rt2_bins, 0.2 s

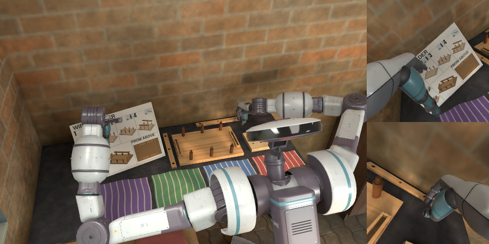R 814 -150 40, 16 1 -99, 99 0 16, 17, tips 21 39 153, 30 76 155, 6 76 154. L 593 613 247, 0 0 -100, -100 0 0, 119, tips 21 14 152, 30 -130 154, 6 -130 154. Base. Camera -582 509 1261, 76 -17 -63, -22 -97 -1

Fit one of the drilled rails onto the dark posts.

0 136 138 128 128 129 128 219 128 128 128 128 128 128 128 128 128 128 128 128 128 128 128 0 128 128 128 128 128 128 128 128 128 128 128 128
